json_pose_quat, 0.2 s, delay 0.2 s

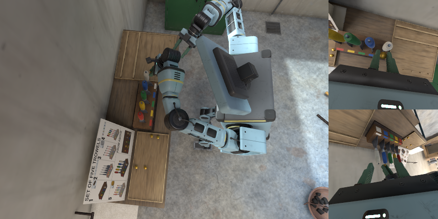R 392 -242 308, 51 57 -65, -75 66 0, 56. L 532 -106 286, 49 0 -87, 0 -100 0, 19. Base. Camera 425 428 1282, 1 -31 -95, -99 -11 2
{"right": {"position": [0.392, -0.242, 0.308], "rotation": [0.384, -0.375, 0.826, 0.172], "gripper": 0.056}, "left": {"position": [0.532, -0.106, 0.286], "rotation": [0.001, -0.967, 0.001, -0.254], "gripper": 0.019}, "base": [0.000, 0.000, 0.000]}

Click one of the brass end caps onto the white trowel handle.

{"left": {"position": [0.544, -0.120, 0.286], "rotation": [-0.002, -0.966, 0.001, -0.257], "gripper": 0.000}}
